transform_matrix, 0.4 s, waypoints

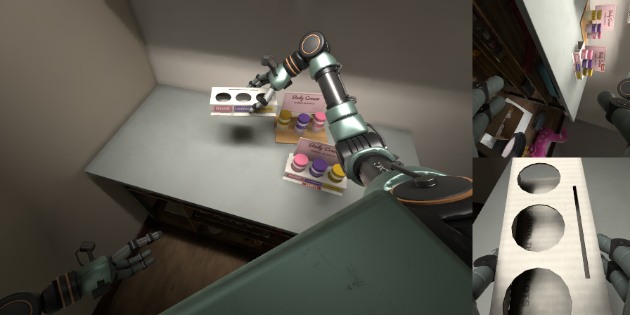R 604 -339 1021, 32 62 -72, 89 -46 0, 90, tips 0 -56 146, 12 51 147, -12 51 147. L 315 107 919, 18 -87 -47, 4 -47 88, 100, tips 0 59 145, 12 -58 147, -12 -58 147. Base. Camera 117 -34 1464, 52 -26 -81, -45 -89 0
right matrix: 0.329 0.890 0.316 0.604 0.638 -0.456 0.621 -0.339 0.696 -0.003 -0.718 1.021; gripper: 0.090; thumb: 0.000 -0.056 0.146; index: 0.012 0.051 0.147; middle: -0.012 0.051 0.147
left matrix: 0.982 0.037 0.183 0.315 0.179 -0.469 -0.865 0.107 0.054 0.883 -0.467 0.919; gripper: 0.100; thumb: 0.000 0.059 0.145; index: 0.012 -0.058 0.147; middle: -0.012 -0.058 0.147
base: 0.000 0.000 0.000

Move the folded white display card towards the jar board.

right matrix: 0.329 0.890 0.317 0.604 0.638 -0.457 0.620 -0.340 0.697 -0.002 -0.717 1.021; gripper: 0.075; thumb: 0.000 -0.046 0.146; index: 0.012 0.043 0.147; middle: -0.012 0.043 0.147
left matrix: 0.982 0.037 0.183 0.315 0.179 -0.468 -0.865 0.106 0.054 0.883 -0.467 0.919; thumb: 0.000 0.059 0.146
base: -0.018 -0.025 0.085
